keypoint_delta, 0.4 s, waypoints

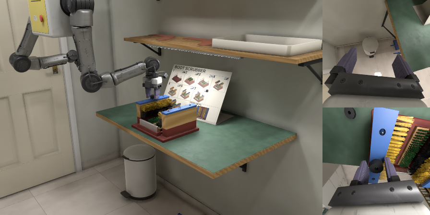R -60 481 1673, 0 100 0, 83 0 -55, 41. L -472 433 2143, 73 65 23, 30 0 -95, 92. Base. Camera 638, -1 31 95, 100 3 0

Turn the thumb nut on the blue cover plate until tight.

R501500499491500450506500552 L500500500 B500500500
